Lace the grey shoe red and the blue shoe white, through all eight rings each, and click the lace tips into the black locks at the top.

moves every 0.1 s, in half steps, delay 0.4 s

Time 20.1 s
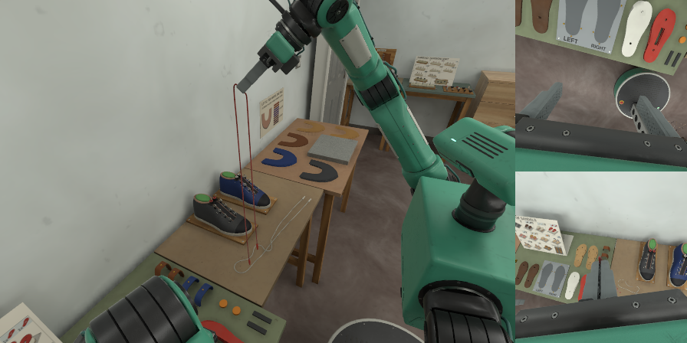C533 R496539389430571509513500599001e589552438 L481617278501600500540500592110e548597225

hold
hold
hold
hold
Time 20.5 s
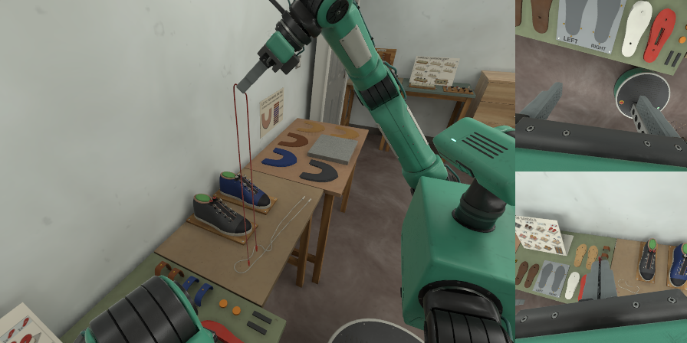C533 R496539389430571509513500599001e589552438 L481617278501600500540500592110e548597225

hold
hold
hold
hold
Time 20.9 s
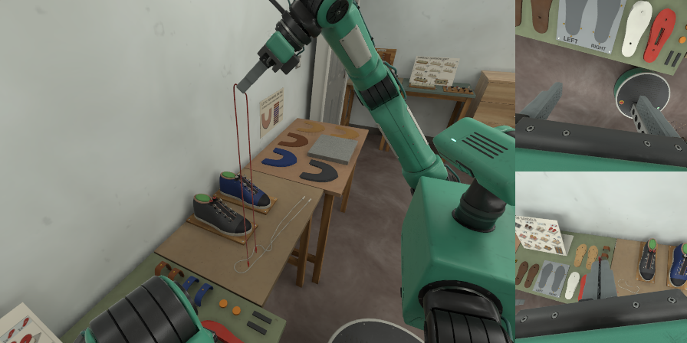C533 R496539389430571509513500599001e589552438 L481617278501600500540500592110e548597225

hold
hold
hold
hold
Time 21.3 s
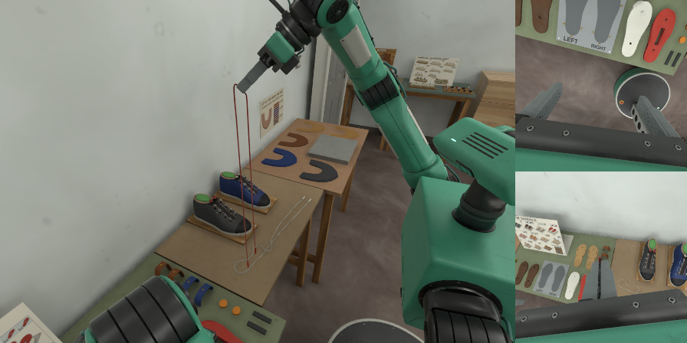C533 R496539389430571509513500599001e589552438 L481617278501600500540500592110e548597225

hold
hold
hold
hold
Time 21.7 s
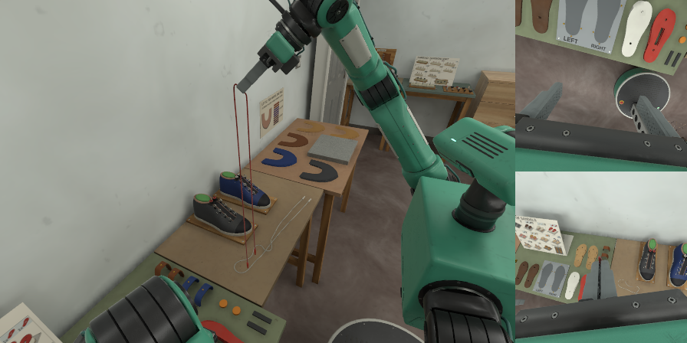C533 R496539389430571509513500599001e589552438 L481617278501600500540500592110e548597225

hold
hold
hold
hold
